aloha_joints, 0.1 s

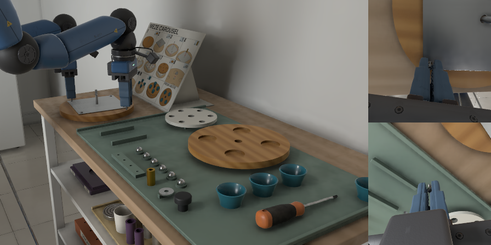R joints -31 17 86 0 -104 -121, 473 17 80, 0 -1 -100, 47 88 -1, 8. L joints 11 -14 116 0 -102 167, 340 267 48, 0 0 -100, -3 -100 0, 8. Torso joints 818. Base. Camera 235 -1126 429, 32 88 -34, 94 -34 0
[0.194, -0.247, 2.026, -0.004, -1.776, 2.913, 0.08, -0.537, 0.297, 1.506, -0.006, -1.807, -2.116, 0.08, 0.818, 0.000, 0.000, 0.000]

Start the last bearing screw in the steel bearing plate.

[0.196, -0.246, 2.011, -0.003, -1.766, 2.911, 0.00, -0.621, 0.402, 1.351, -0.001, -1.750, -2.440, 0.00, 0.818, 0.000, 0.000, 0.000]
